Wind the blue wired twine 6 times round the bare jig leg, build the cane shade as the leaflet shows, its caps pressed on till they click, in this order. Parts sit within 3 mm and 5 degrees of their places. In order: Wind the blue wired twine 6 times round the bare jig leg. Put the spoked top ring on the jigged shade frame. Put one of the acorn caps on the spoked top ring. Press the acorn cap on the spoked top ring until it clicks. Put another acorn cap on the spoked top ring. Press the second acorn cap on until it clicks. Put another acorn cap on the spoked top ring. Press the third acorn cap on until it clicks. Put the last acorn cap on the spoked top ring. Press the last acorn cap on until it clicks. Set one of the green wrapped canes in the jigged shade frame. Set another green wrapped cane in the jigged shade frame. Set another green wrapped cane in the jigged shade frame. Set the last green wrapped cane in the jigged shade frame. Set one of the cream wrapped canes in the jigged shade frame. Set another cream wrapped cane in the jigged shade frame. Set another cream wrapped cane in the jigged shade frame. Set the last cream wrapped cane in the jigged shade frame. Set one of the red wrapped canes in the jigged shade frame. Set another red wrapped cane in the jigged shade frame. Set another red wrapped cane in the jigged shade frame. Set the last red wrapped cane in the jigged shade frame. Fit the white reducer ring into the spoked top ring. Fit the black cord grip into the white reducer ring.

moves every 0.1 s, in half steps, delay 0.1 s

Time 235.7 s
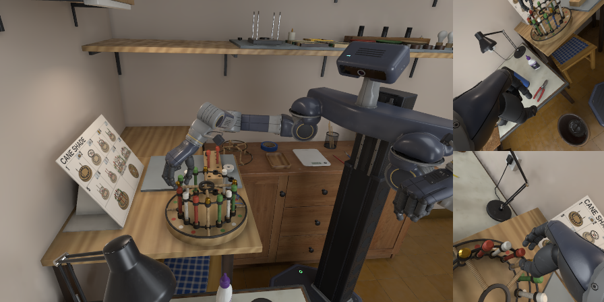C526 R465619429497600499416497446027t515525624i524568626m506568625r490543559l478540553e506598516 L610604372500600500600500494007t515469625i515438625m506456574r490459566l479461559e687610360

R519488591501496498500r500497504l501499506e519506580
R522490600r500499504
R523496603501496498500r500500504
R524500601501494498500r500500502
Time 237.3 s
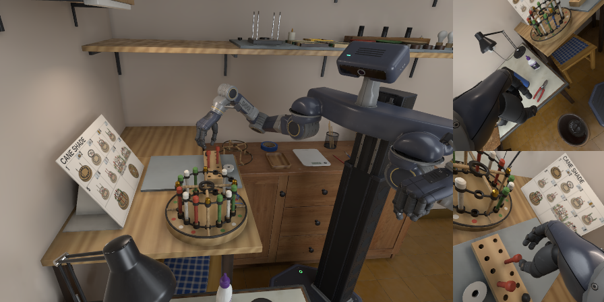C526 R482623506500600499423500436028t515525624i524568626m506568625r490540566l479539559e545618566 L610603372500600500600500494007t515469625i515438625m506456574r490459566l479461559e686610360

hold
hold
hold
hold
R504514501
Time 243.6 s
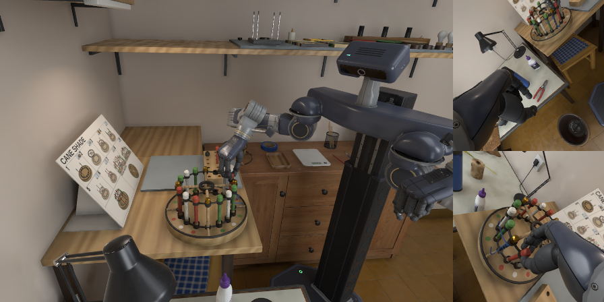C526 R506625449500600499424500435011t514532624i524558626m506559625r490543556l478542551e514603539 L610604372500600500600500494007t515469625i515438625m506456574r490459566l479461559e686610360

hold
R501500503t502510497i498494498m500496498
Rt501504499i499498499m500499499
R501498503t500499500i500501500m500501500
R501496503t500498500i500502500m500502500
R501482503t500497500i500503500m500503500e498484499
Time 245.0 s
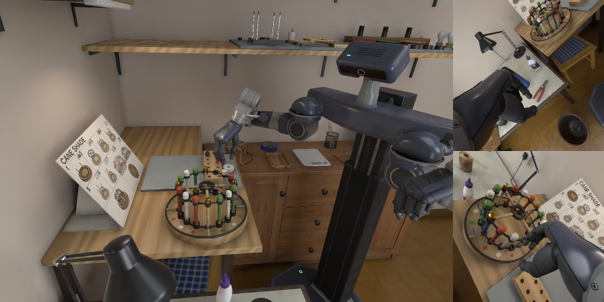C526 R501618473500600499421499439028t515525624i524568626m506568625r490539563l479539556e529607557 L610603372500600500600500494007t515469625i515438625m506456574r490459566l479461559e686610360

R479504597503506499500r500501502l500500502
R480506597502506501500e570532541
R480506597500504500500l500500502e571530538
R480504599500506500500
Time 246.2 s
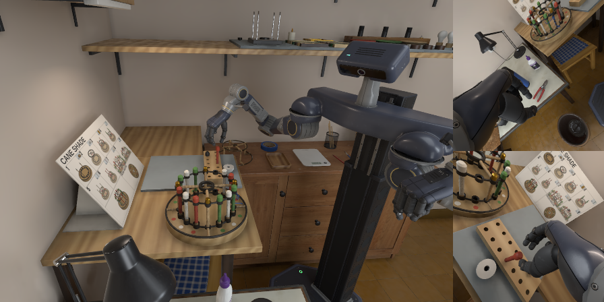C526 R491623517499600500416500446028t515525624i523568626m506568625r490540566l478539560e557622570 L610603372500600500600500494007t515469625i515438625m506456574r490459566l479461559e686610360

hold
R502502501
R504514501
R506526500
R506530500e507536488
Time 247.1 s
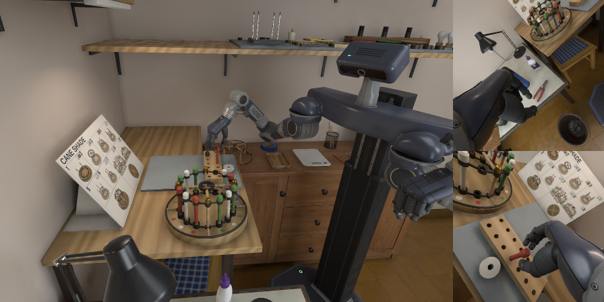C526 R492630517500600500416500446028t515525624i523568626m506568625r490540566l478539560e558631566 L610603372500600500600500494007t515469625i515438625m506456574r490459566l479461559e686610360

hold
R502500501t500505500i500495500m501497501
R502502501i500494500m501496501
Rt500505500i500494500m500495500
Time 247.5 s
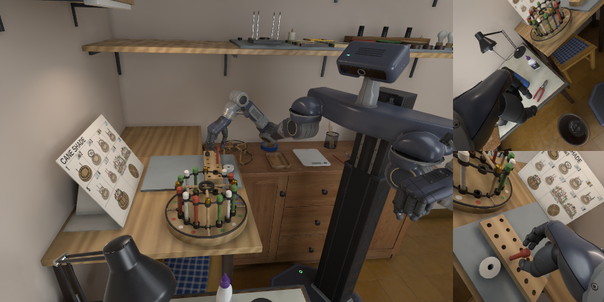C526 R492630516500600500416500446022t515528624i523565626m506566626r490540566l478539560e558631566 L610604372500600500600500494007t515469625i515438625m506456574r490459566l479461559e686610360

R502502501t500505500i500493500m500494500
Rt500504500i500494500m500494500
Rt500504500i500493500m500495500
Rt500502499i500497499m500499499
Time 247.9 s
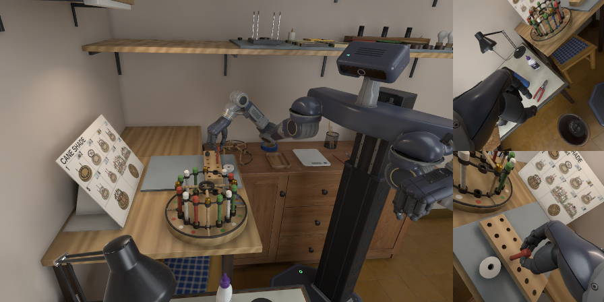C526 R492631516500600500416500446013t515531625i524559626m506560626r490540566l478539560e559631566 L610604372500600500600500494007t515469625i515438625m506456574r490459566l479461559e686610360

Rt501507498i500497498m500498498r500501499l501500499
Rt501513496i499495497m500496497r500500497l501500497
R500494500t502515496i499494498m500494498
R502472501t501513496r500500497
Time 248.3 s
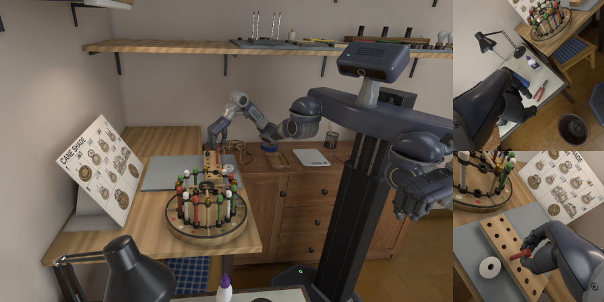C526 R492630516500600500416500446011t515533624i524558625m507560625r490540564l479539557e558631566 L610604372500600500600500494007t515469625i515438625m506456574r490459566l479461559e686610360

R502452501i498493498r500500497l501500498
R501452496m499493497l501500498
R502460490500498500500r500500497l500500498
R502468471500496500500r500500497l500500498e473466503
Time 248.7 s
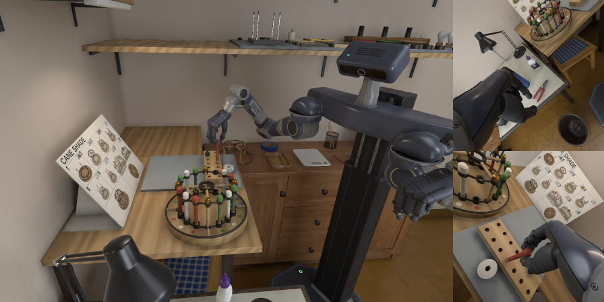C526 R492621515500600500416500445011t515533624i524559626m506560625r490540561l479539555e553624568 L610604372500600500600500494007t515469625i515438625m506456574r490459566l479461559e686610360

R500470449500492500500e461464496
R502468428500490500500m500494497r500501497l500501498e445460486
R502462415500488500500e437454480
R501460413500488500500e431450472
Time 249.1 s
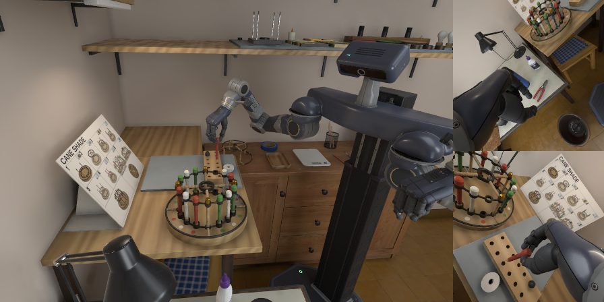C526 R492613501500600500420500439011t515533624i524558626m506560625r490540558l479540553e542614565 L610604372500600500600500494007t515469625i515438625m506456574r490459566l479461559e686610360

R501460413500488500500m500495498r500501499l500501499e431452463
R501460413498488499500e438450462
R501460413498488499500
R501460413499488502500r499501499l500501499
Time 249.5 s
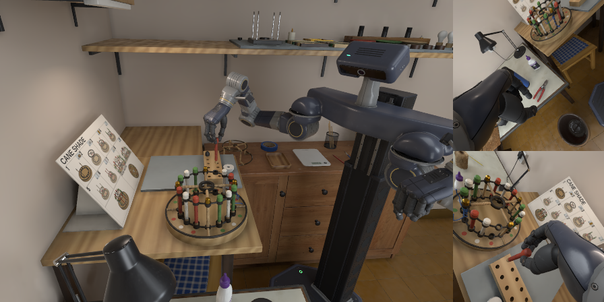C526 R491605481500600500426501432011t515533624i524558626m506560625r490541557l478541552e527603556 L610604372500600500600500494007t515469625i515438625m506456574r490459566l479461559e686610360

R503460413499488502500
R502464422498488499500
R501472434498490499500
R503486458499494502500e483476472
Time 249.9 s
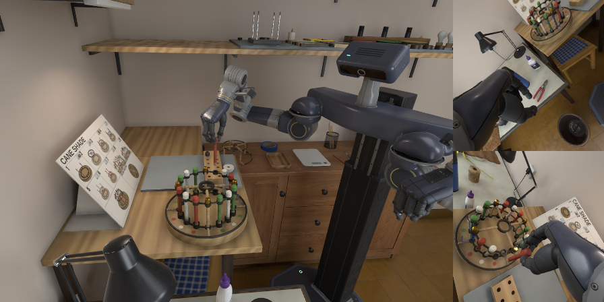C526 R491597463501600500433501426011t515533624i524558626m506560625r490542556l478542551e517594544 L610604372500600500600500494007t515469625i515438625m506456574r490459566l479461559e686610360

R503500480
R502504494
hold
hold
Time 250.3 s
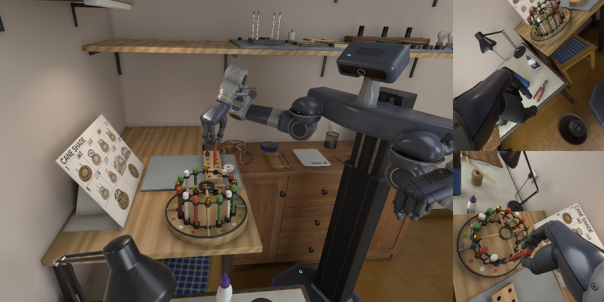C526 R491597460500600500433500425011t515533624i524558626m506560625r490542556l478542551e516592542 L610604372500600500600500494007t515469625i515438625m506456574r490459566l479461559e686610360

hold
R504508501498500499500
R507516503496500500500
R505524504
R503532503
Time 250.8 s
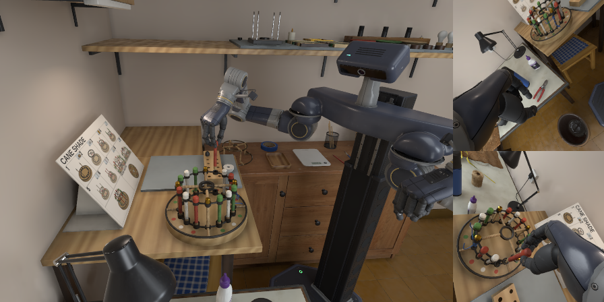C526 R492600460499600498433498425011t515533624i524558626m506560625r490542556l478542551e517596544 L610604372500600500600500494007t515469625i515438625m506456574r490459566l479461559e686610360

R504548501
R502562501
R501570503e514548514
R501568503e517542513
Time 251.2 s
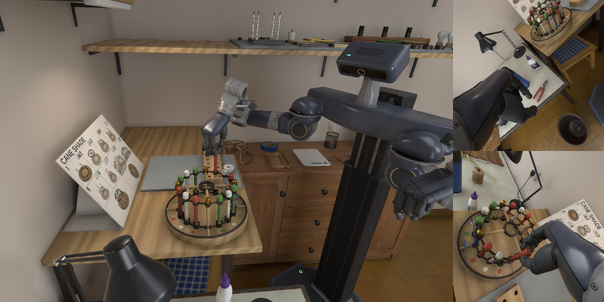C526 R492612460500600498433498425011t515533624i524558626m506560625r490542556l478542551e519605546 L610604372500600500600500494007t515469625i515438625m506456574r490459566l479461559e686610360

R502552501
R502536501
R502528501
R504524501
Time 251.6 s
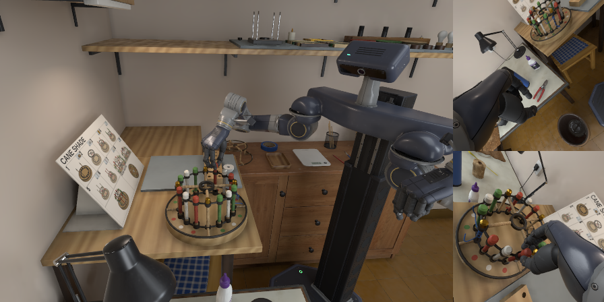C526 R492623460500600498433498426011t515533624i524558626m506560625r490542556l478542551e521612547 L610604372500600500600500494007t515469625i515438625m506456574r490459566l479461559e686610360

R503514503
R501504503
hold
hold
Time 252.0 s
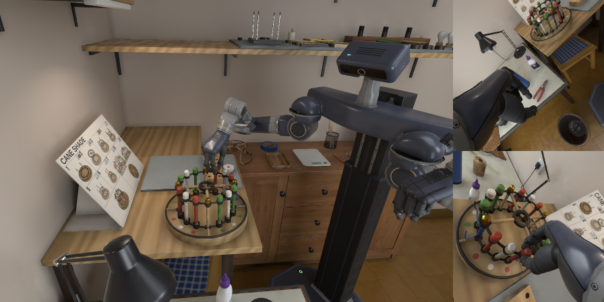C526 R492625460499600498433498425011t515533624i524558626m506560625r490542556l478542551e522613548 L610604372500600500600500494007t515469625i515438625m506456574r490459566l479461559e686610360

Rt501506498i499496499m500497499
R499498502t500501500i500500501m500499500
Rt500499500i500502500m500502500
R502494501t500498500i500503500m500503500
R504480501t500497500i500504499m500504500
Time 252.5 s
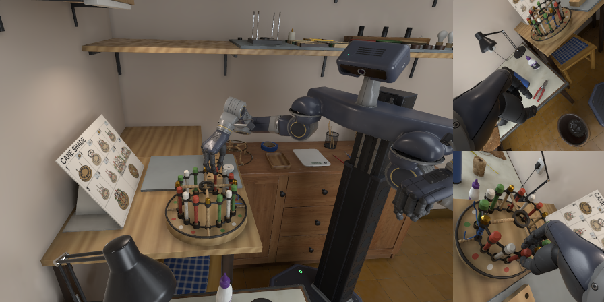C526 R492625460500600498433498426015t515531624i524560626m506562625r490542556l478542551e522613548 L610604372500600500600500494007t515469625i515438625m506456574r490459566l479461559e686610360

R504468506500498500500t500492500i500510499m500508500r500499502l500499501
R507468522500492500500t500484500i500517499m500515500r501497503l501498505
R510478542500486500500t500480500i500521500m500520500r500499506l500499503
R516490566500480500500t500485500m500515500l501498506e539516543
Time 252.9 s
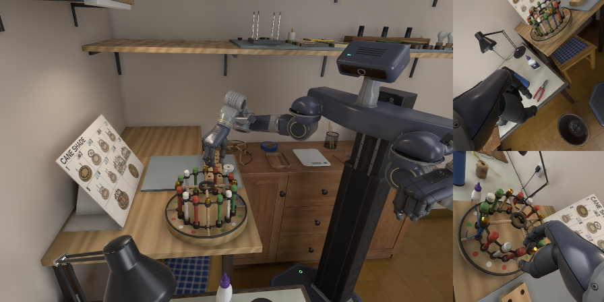C526 R493619465500600498438498422044t515517624i524577625m506576626r490540559l478540554e523611550 L610604372500600500600500494007t515469625i515438625m506456574r490459566l479461559e686610360

R520504582501474498500t500492500r500500504
R521524587501472498500i500502500r500500502
R521542587502474501500r500500502l500500502
R521550587502474501500r500500502
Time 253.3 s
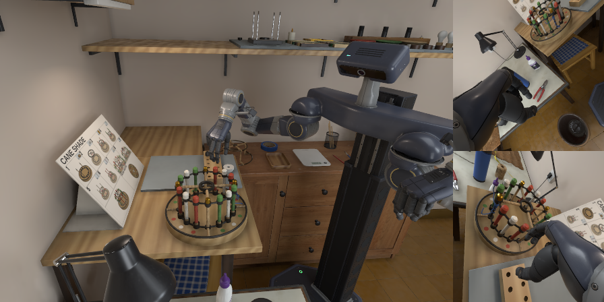C526 R497624483500600499454499411060t515509624i524584626m506584625r490540564l479539558e537622559 L610603372500600500600500494007t515469625i515438625m506456574r490459566l479461559e686610360

R521552587502472501500r500500502
R521554587503470499500r500500502e572544519
R523552588503472499500
R520548584502474501500
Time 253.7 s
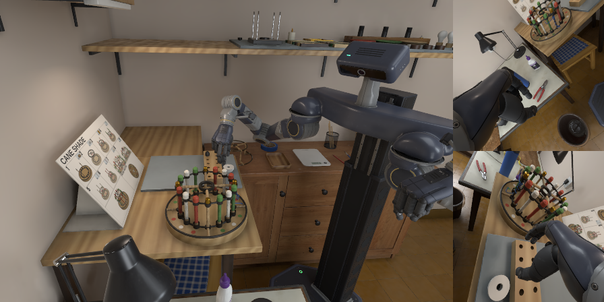C526 R502636502500600499474499403060t515509624i524584626m506584625r490540566l478539559e553633563 L610603372500600500600500494007t515469625i515438625m506456574r490459566l479461559e686610360

R517546573502476501500
R513542550503482499500
R507534526
R505518510500496500500
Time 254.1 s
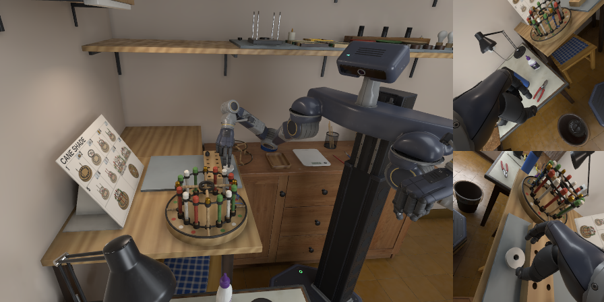C526 R504645514500600500487500401060t515509624i524584626m506584625r490540566l478539559e561639562 L610603372500600500600500494007t515469625i515438625m506456574r490459566l479461559e686610360

R503504503
hold
hold
hold
R500500500
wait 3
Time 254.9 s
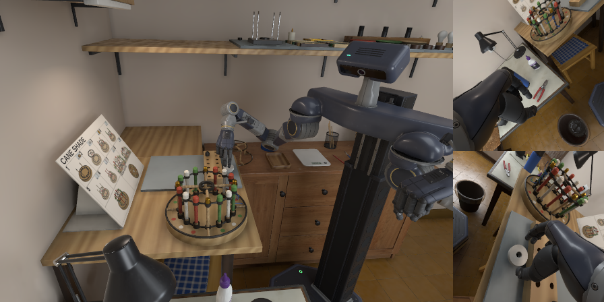C526 R504646514500600500488500401060t515509624i524584626m506584625r490540566l478539559e562639562 L610604372500600500600500494007t515469625i515438625m506456574r490459566l479461559e686610360

R503514499
R504528500
R504530500
R504526501
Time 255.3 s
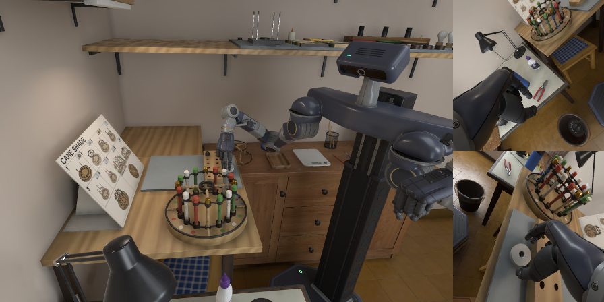C526 R505651514500600500488500401060t515509624i524584626m506584625r490540566l478539559e564642560 L610604372500600500600500494007t515469625i515438625m506456574r490459566l479461559e686610360

R502516501e509504499
hold
hold
hold
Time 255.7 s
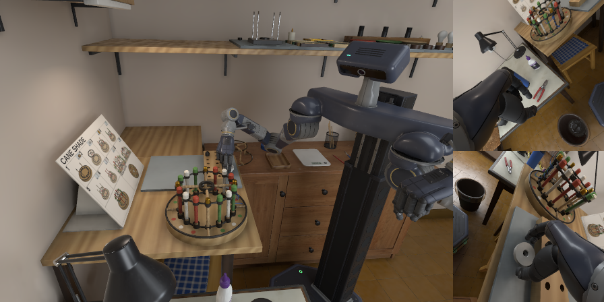C526 R505653514500600500488500401060t515509624i524584626m506584625r490540566l478539559e565643560 L610604372500600500600500494007t515469625i515438625m506456574r490459566l479461559e686610360

R502500501t500505500i500496500m500495500
hold
R501502503i500496500m500495500
Rt500504500i500495500m500495500
R502502501t500504500i500495500m500495500
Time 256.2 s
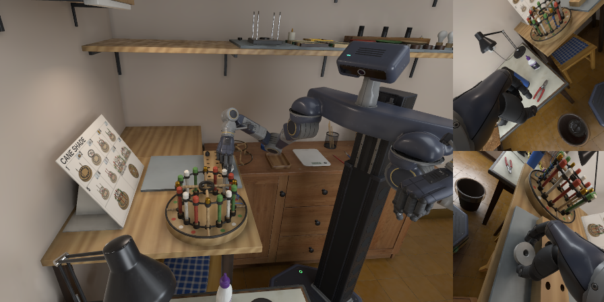C526 R505653514500600500488500401050t515514624i524580626m506579625r490540566l478539559e565643560 L610604372500600500600500494007t515469625i515438625m506456574r490459566l479461559e686610360

Rt500504500i500495500m500495500
Rt500499500i500494500m500495500
Ri500498500m500500499
Rt500505499i500498499m500498499r500500499
R502496501t501512499i500497499m500497499r500500497l501500498
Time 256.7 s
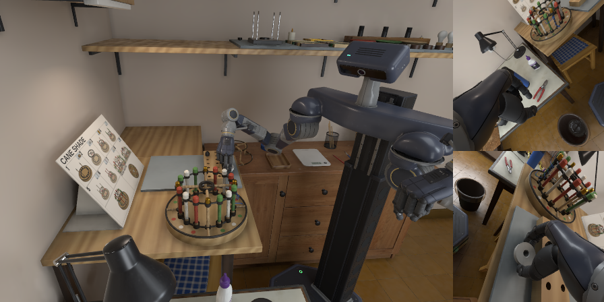C526 R505653514500600500488500401046t515513625i524575626m506575625r490540566l478539559e565643560 L610604372500600500600500494007t515469625i515438625m506456574r490459566l479461559e686610360

R501480498t501516498i499495499m500494499
R499464491500502500500t501514498r500500497l501501497
R493452472500504500500i499493499m500492498r500500497
R488446453500508500500i499492499l501501498
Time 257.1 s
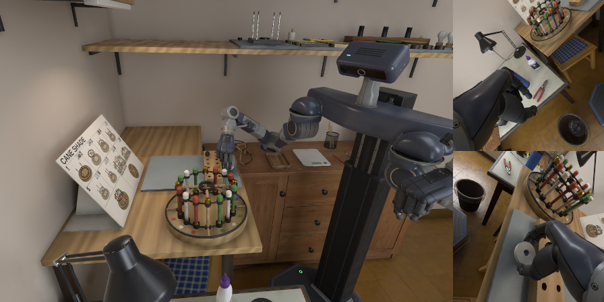C526 R505648512500600500487500401043t515517624i524575625m506575625r490540563l479540557e561640561 L610604372500600500600500494007t515469625i515438625m506456574r490459566l479461559e686610360

R484442434500510500500r500500497l500500498
R482440423500512500500l500500498e432454500
R480438418500512500500e426448493
R480438418499512502500t501514498i499494499r500501497l500501498e425446484
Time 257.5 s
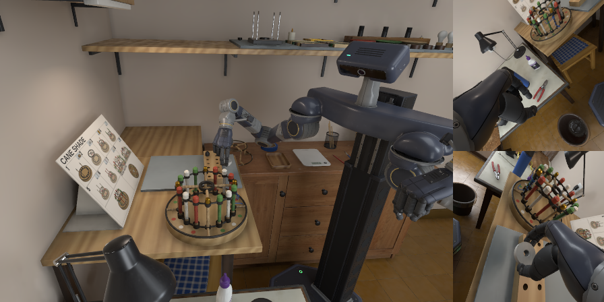C526 R500635497500600500479500402043t515516624i524575625m506574625r490540560l479540554e545630561 L610604372500600500600500494007t515469625i515438625m506456574r490459566l479461559e686610360

R481440420499512502500e427444479
R481440420498512499500e429444473
R481444420498514499500r500501498l500501498e431442463
R480452418499514502500e435444456
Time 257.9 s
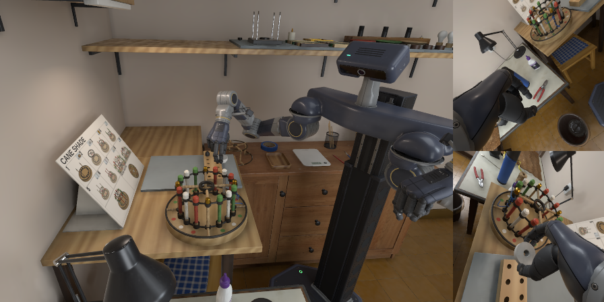C526 R495622479501600500470500405043t515516624i524575625m506574625r490541557l478541552e529617554 L610604372500600500600500494007t515469625i515438625m506456574r490459566l479461559e686610360

R478466411499514502500e440452450
R478482406499514502500r499502499e445460443
R477496404499514502500e450466439
R477504404497514501500
